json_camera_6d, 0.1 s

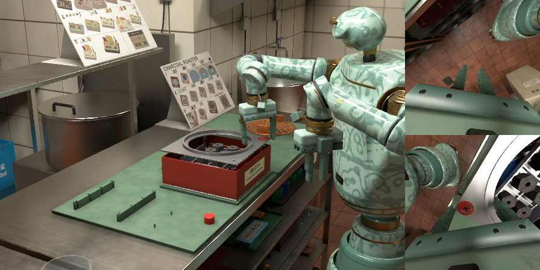R 183 11 1740, 8 93 35, -96 17 -24, 88. L 282 103 1333, 1 95 32, 96 -9 25, 25. Base. Camera 1567, -1 -95 -32
{"right": {"position": [0.183, 0.011, 1.740], "rotation": [0.282, 0.313, -0.907, -0.956, 0.168, -0.240], "gripper": 0.088}, "left": {"position": [0.282, 0.103, 1.333], "rotation": [-0.271, -0.306, 0.913, 0.963, -0.095, 0.254], "gripper": 0.025}, "base": [0.000, 0.000, 0.000]}

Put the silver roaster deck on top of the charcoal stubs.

{"right": {"position": [0.183, 0.012, 1.740], "rotation": [0.281, 0.313, -0.907, -0.958, 0.148, -0.246], "gripper": 0.078}, "left": {"position": [0.283, 0.103, 1.333], "rotation": [-0.271, -0.306, 0.912, 0.962, -0.093, 0.255], "gripper": 0.025}, "base": [0.000, 0.000, 0.000]}
